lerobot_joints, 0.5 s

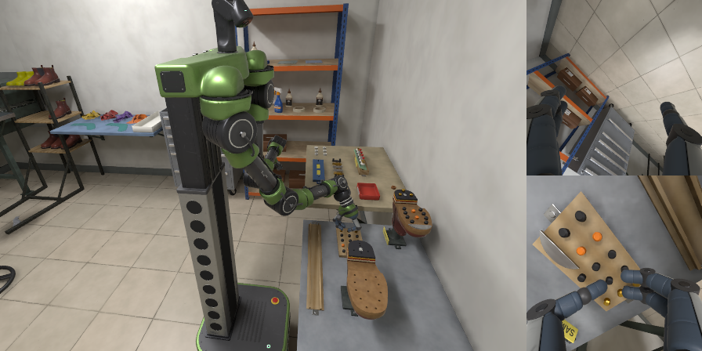R joints -48 25 59 -40 -79 -93, 497 135 821, 0 0 -100, -84 54 0, 17, tips 0 -17 130, 12 16 131, -12 16 130. L joints 79 -14 117 -28 -108 -33, 84 565 885, -2 48 -88, -70 -63 -33, 126, tips 0 75 145, 12 -74 147, -12 -74 147. Torso joints 698. Base. Camera 306 -954 1703, -16 86 -48, 99 16 -3
{"right_j1.pos": -48.0, "right_j2.pos": 25.2, "right_j3.pos": 58.9, "right_j4.pos": -40.5, "right_j5.pos": -79.5, "right_j6.pos": -93.0, "right_grip.pos": 13, "right_thumb_x.pos": 0.0, "right_thumb_y.pos": -17.2, "right_thumb_z.pos": 129.8, "right_index_x.pos": 11.5, "right_index_y.pos": 16.5, "right_index_z.pos": 130.8, "right_middle_x.pos": -11.5, "right_middle_y.pos": 16.4, "right_middle_z.pos": 130.5, "left_j1.pos": 78.9, "left_j2.pos": -14.4, "left_j3.pos": 116.9, "left_j4.pos": -27.9, "left_j5.pos": -108.4, "left_j6.pos": -33.3, "left_grip.pos": 100, "left_thumb_x.pos": 0.0, "left_thumb_y.pos": 75.2, "left_thumb_z.pos": 145.4, "left_index_x.pos": 11.5, "left_index_y.pos": -74.1, "left_index_z.pos": 146.5, "left_middle_x.pos": -11.5, "left_middle_y.pos": -74.1, "left_middle_z.pos": 146.5, "t1.pos": 698.4, "forward.pos": 0.0, "left.pos": 0.0, "turn_left.pos": 0.0}

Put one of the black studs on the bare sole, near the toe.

{"right_j1.pos": -49.9, "right_j2.pos": 27.6, "right_j3.pos": 49.6, "right_j4.pos": -40.9, "right_j5.pos": -76.0, "right_j6.pos": -86.9, "right_grip.pos": 14, "right_thumb_x.pos": 0.0, "right_thumb_y.pos": -17.9, "right_thumb_z.pos": 130.0, "right_index_x.pos": 11.5, "right_index_y.pos": 17.0, "right_index_z.pos": 130.7, "right_middle_x.pos": -11.5, "right_middle_y.pos": 16.1, "right_middle_z.pos": 130.7, "left_j1.pos": 78.9, "left_j2.pos": -14.4, "left_j3.pos": 116.9, "left_j4.pos": -27.9, "left_j5.pos": -108.4, "left_j6.pos": -33.3, "left_grip.pos": 100, "left_thumb_x.pos": 0.0, "left_thumb_y.pos": 75.2, "left_thumb_z.pos": 145.4, "left_index_x.pos": 11.5, "left_index_y.pos": -74.1, "left_index_z.pos": 146.5, "left_middle_x.pos": -11.5, "left_middle_y.pos": -74.1, "left_middle_z.pos": 146.5, "t1.pos": 698.4, "forward.pos": -0.1, "left.pos": 0.0, "turn_left.pos": 0.0}
